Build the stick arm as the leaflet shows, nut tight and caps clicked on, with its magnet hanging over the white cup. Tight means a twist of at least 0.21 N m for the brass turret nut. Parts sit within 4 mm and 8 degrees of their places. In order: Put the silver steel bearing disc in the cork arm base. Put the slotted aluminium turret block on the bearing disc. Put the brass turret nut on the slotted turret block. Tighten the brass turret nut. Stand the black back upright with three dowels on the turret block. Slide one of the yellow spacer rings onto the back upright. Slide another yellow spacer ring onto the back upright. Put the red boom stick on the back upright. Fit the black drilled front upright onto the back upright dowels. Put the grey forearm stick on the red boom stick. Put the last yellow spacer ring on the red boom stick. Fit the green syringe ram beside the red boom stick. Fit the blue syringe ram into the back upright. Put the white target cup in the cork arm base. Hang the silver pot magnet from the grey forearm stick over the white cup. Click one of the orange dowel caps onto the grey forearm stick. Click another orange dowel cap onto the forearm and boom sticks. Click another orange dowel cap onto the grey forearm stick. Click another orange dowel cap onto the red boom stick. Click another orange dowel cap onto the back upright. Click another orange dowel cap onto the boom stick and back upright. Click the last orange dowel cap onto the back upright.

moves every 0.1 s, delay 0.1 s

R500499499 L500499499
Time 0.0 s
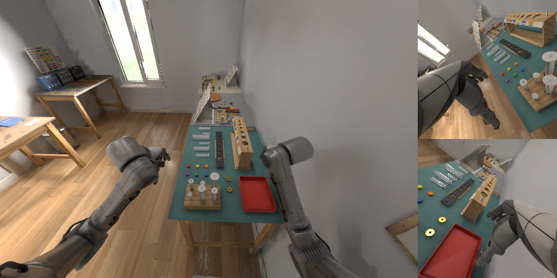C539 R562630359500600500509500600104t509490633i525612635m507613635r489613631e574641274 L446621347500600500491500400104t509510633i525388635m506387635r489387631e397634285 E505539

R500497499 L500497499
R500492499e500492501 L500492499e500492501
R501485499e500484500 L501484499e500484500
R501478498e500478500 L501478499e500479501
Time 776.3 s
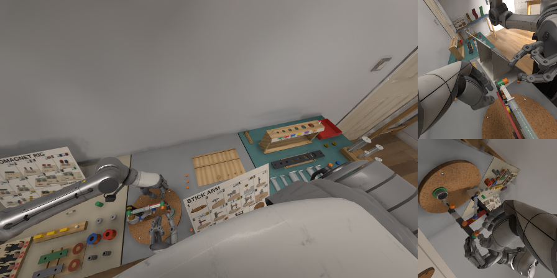C552 R451661276471507596410533471024t515531634i526571635m507571636r489543571e564649267 L440664299506598480403501475011t516463634i525436636m507436635r489435631e355593243 E476552

R514459515489489510500t500501500i500499500m500498500r500500501
R513459520490489511500t500501499i500500501m500500501e526486543
R513459523491489512500t500507498i500497499m500497499r500500499e525482549
R513459525491488512500t500499500i500500501m500499500r500500499
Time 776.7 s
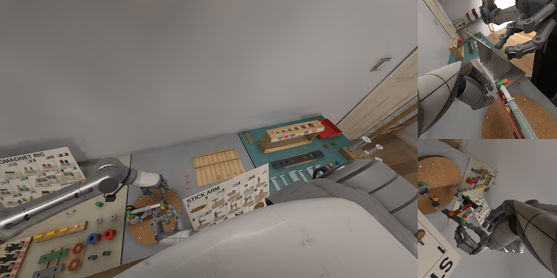C552 R456644282454517587413514452020t516534634i526571635m507569635r489543572e575644280 L439664299506598480403500475011t516463634i525436636m507436635r489435631e355593243 E476552

R515462530490488510500t499499501i500499500r500500499
R518466536488488508500t500503499i500497499m500497499r500500499
R520477543488489503500t499497501i500499500m500501501r500500501
R521490548488490497500
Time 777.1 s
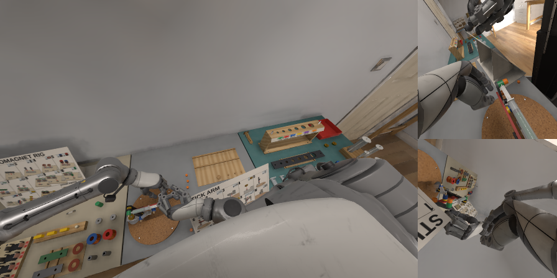C552 R462630295437524574423493437014t516537633i525568635m507566634r489544570e589632301 L439664299506598480403500475011t516463634i525436636m507436635r489435631e355593243 E476552

R521504549489492491500m500503501e530438552
R520515546491494487500e520439546
R517524543493495485500e509444540
R514528539494496483500
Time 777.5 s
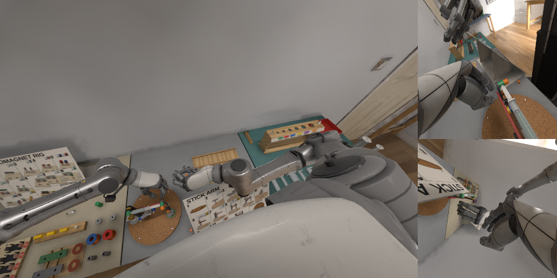C552 R471635317435547560430495429020t516532634i526569636m507569635r489544571e602601326 L439664298506598480403500475011t516463634i525436636m507436635r489435631e355593243 E476552

R511531536493498482500
R509532534492499482500
R505533530491499483500
R501534527490499483500
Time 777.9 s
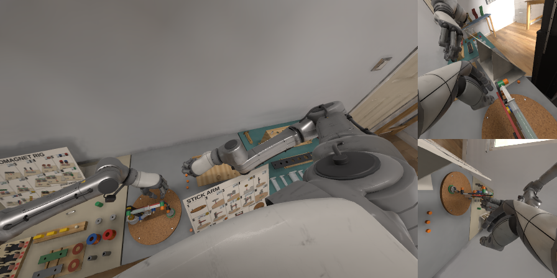C552 R475649330446565553432503427020t516532634i526569636m507569635r489543571e599587337 L439664298505598480403500475011t516463634i525436636m507436635r489435631e355593243 E476552

R497535523489500483500
R493534519488501484500
R489534514487502485500
R486534511486503486500
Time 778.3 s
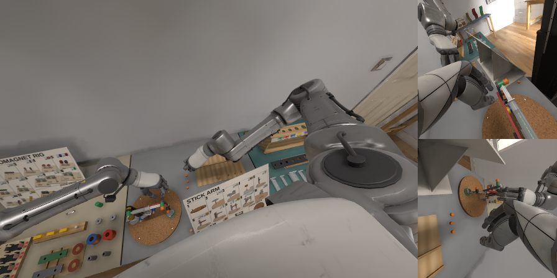C552 R473667340466586539432506427020t516532634i526569636m507569635r489543571e577574353 L440664298505598480403500475011t516463634i525436636m507436635r489435631e355593242 E476552

R483534508486503486500
R482534506486504487500
R481536505486504487500
R482537505486504488500
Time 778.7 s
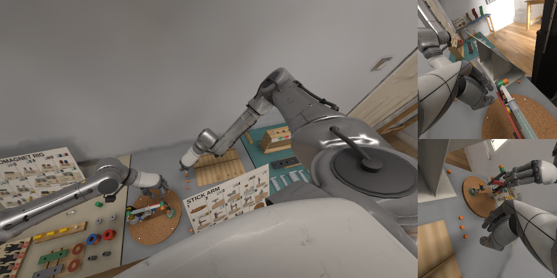C552 R468681342482596523430504429020t516532634i526569636m507569635r489543571e557570359 L440664298505598480403500475011t516463634i525436636m507436635r489435631e355593242 E476552

R483540505485504488500
R486542505486503489500
R490538503491502493500e450528482
R496532500496501497500e480534485
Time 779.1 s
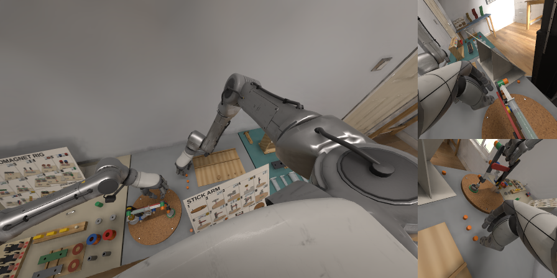C552 R461701344499600501427500432020t516532634i526569636m507569635r489544571e521576355 L440664298506598480403500475011t516463634i525436636m507436635r489435631e356593242 E476552

R502519499e495525492
R503507499
hold
hold
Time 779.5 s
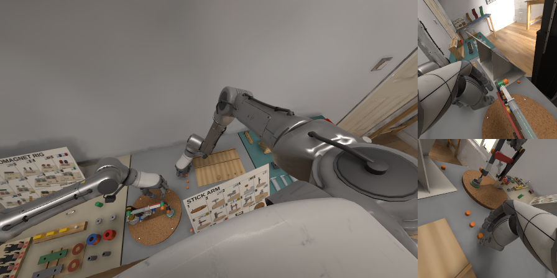C552 R461706344500600500426500432020t516532634i526569636m507569635r489544571e520581353 L440664298506598480403500475011t516463634i525436636m507436635r489435631e355593242 E476552

hold
R501505499
R502511499e502517494
R502512500500499501500e503519493
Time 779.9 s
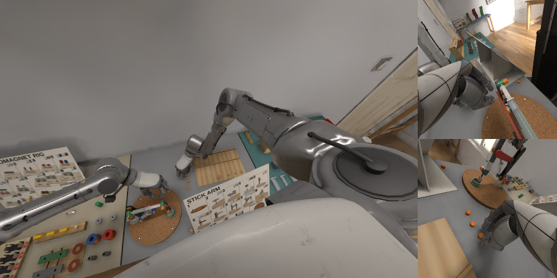C552 R461708344500600500426500432020t516532634i526569636m507569635r489544571e520582352 L440664298506598480403500475011t516463634i525436636m507436635r489435631e355593242 E476552

R502510500e502516494
R501509499e500514494
R501507499e500512495
R501503499e500507496
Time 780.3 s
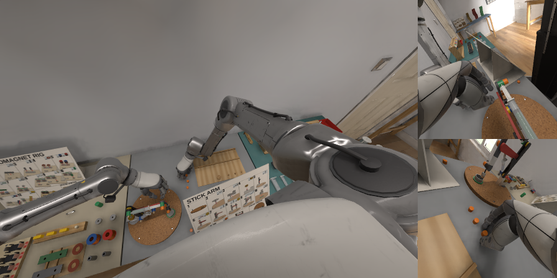C552 R461713344500600500427499432020t516532634i526569636m507569635r489544571e522589350 L440664298506598480403500475011t516463634i525436636m507436635r489435631e355593242 E476552

R501501499e499504498
Rt501504500i500496500m500496500e498504498
Rt501506500i500494500m500495500
Rm500495500
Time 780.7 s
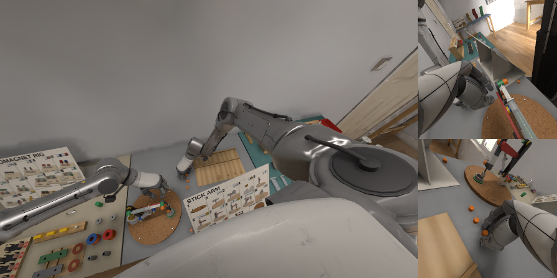C552 R461713344500600500427500432018t516533635i526567636m507567635r489544571e522590350 L440664298506598480403500475011t516463634i525436636m507436635r489435631e355593242 E476552

Rt501506500i500494500m500495500
Rt501507500i500494500m500495500
Rt501508500i500494500m500495500
Rt501504499i500494500m500494500
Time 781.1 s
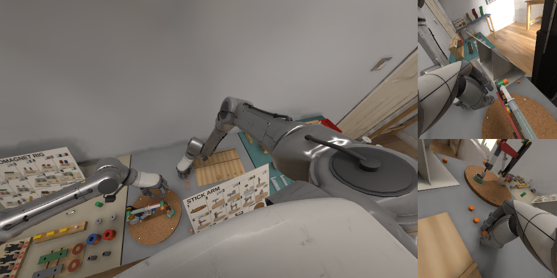C552 R461713345500600500427500432009t516535636i526560636m507561636r489544571e522589350 L440664298506598480403500475011t516463634i525436636m507436635r489435631e355593242 E476552

Rt501509498i499497499m500498499
Rt502513496i499496498m499497498r500500498
Rt502516495i498495497m499497497r500500497
Rt502516495i499498498r500500497
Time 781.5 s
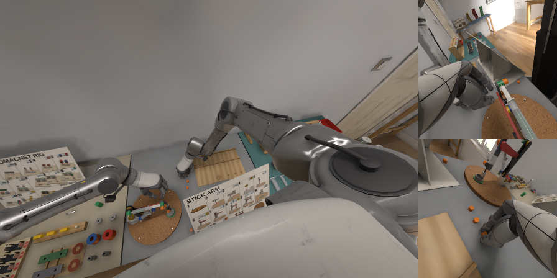C552 R461713345500600500427500432007t516535636i526556636m507559635r489544570e522589350 L440664298506598480403500475011t516463634i525436636m507436635r489435631e355593242 E476552

Rt502515495i499498498r500500497
R501501498t502515496i500498498r500500497e502506498
Rt502515496i500498498r500500497e504507498
R501500498t501515496i499498498r500500497
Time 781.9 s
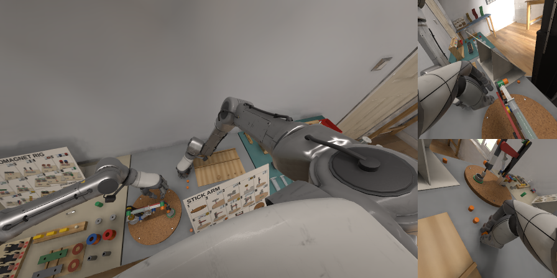C552 R461712344500600500427500432006t516536635i526556636m506560635r489544566e523590350 L440664298506598480403500475011t516463634i525436636m507436635r489435631e355593242 E476552

Rt501515496i499498498r500501497e502506497
R501498498t501514496i499498498r500501497
R501495499t501514496i499498498r500501497e504501500
R501489499t501511497i500500498m500497499r500501498e504495504
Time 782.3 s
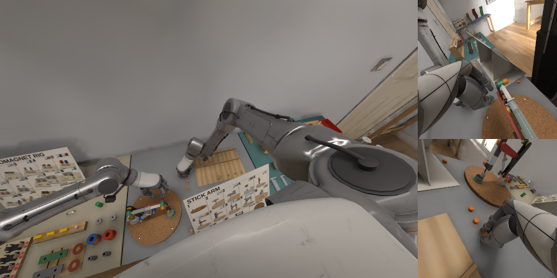C552 R461713344500600500427500432005t516537635i525556636m506560635r489545563e524591350 L440664298506598480403500475011t516463634i525436636m507436635r489435631e355593242 E476552

R501481499t500511497r500502499e503486507
R501482499500501500500t500510497i499498498r500501500e500486507
R501490499t500509497i499496498m500495498e499493503
Rt500509497e498501500
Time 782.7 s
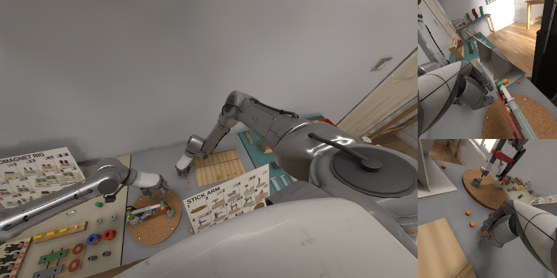C552 R461706344500600500426500432006t516538635i526559636m506562636r489546561e526585353 L440664298506598480403500475011t516463634i525436636m507436635r489435631e355593242 E476552

Rt500508497
Rt500509497
Rt500509497m500494497
Rt500509497
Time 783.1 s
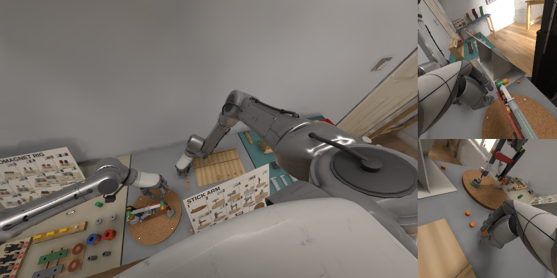C552 R461706344500600500426500432006t516538634i526559635m506562636r489546561e526585353 L440664298506598480403500475011t516463634i525436636m507436635r489435631e355593242 E476552

R502490499t499510497 L500500503
R504475498501500501500t499510497i498495498r500501499 L496501510
R512463497499500502500t499510497 L489508510498500500500
R523459494493501504500t499511497 L481518502496500499500
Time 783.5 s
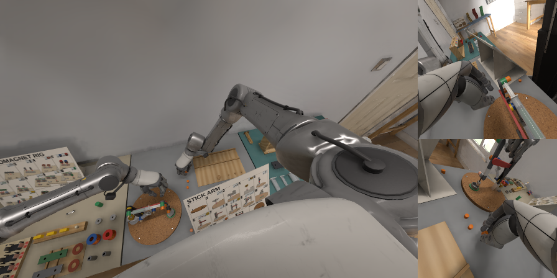C552 R462699343499600501426500432006t516538634i526558635m507561635r489547561e528581355 L438665301506598479403501476011t516463634i525436636m507436635r489435631e356593243 E476552

R528457489491501508500t499512497m500494497 L477525496494500498500
R525455483496500512500t499512497 L476526493494500499500
R518456480502499514500t499512497 L482519491496500499500
R511459479507499515500t499512496 L492509489498500500500
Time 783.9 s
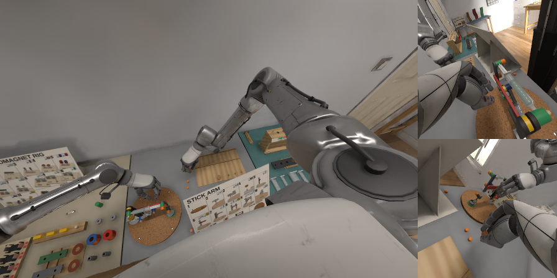C552 R471681338486599495427486433006t516538635i525559635m507561635r489547560e548570359 L428675299508595471403501476011t516463634i525436636m507436635r489435631e356594242 E476552

R506462479510499515500t499512496 L499502490
R503464481512498514500t499512496
R501466482512498514500t499511497
R500468483513499514500t499511497
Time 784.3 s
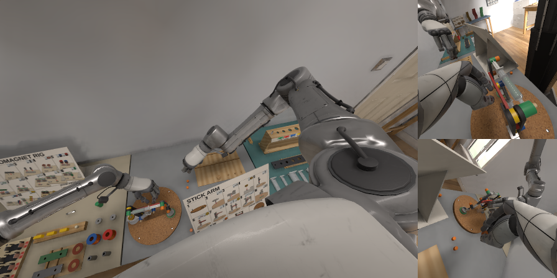C552 R472662330463592512433482428006t516538635i525559635m507561635r489547560e575570355 L427676296508595470403500475011t516463634i525436636m507436635r489435631e355595240 E476552

R500469483513499514500t499511497
R500469483513499514500t499512496
R499470483514499515500t499512496
R498471483514500514500t498512496
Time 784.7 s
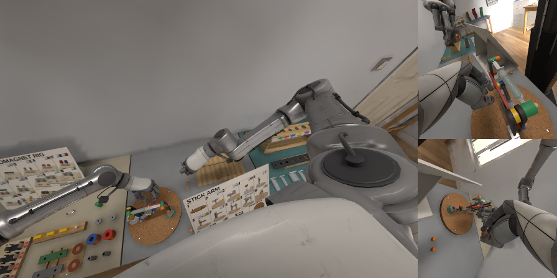C552 R471650325448581526436484425006t516538635i525559635m507561635r489547560e586575349 L427676296508595470403500475011t516463634i525436636m507436635r489435631e355595240 E476552

R498473483514500514500t498511497
R497474482514500514500t498511497 L500500499
R496476480515500513500t498511497
R494478479515501512500t498512496
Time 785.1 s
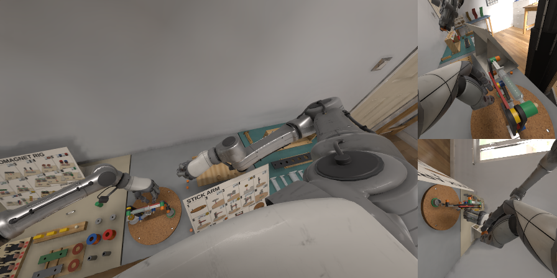C552 R469638318434563541439488422006t516538635i525559635m507561635r489547560e596585340 L427677296508595470403500475011t516463634i525436636m507436635r489435631e355595240 E476552

R493482477515501511500t498512496
R491485475516502511500t498512496
R490490472517503509500t498511497
R488495470518505507500t498511497
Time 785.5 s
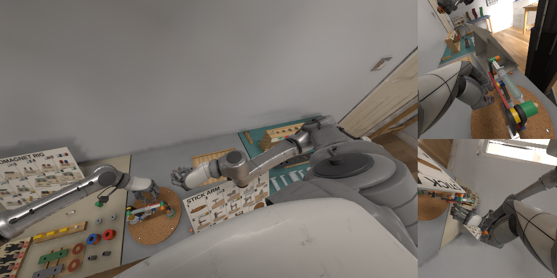C552 R465630310427541555438497421006t516538635i525559635m507561635r489547560e597598332 L427677297508595470403500475011t516463634i525436636m507436635r489435631e355595241 E476552

R485504467517506504500t498511497
R482514464517507501500t498512496
R481523463516509498500t497512496i499495498e454552471
R480530463514511495500t497511496e452551462
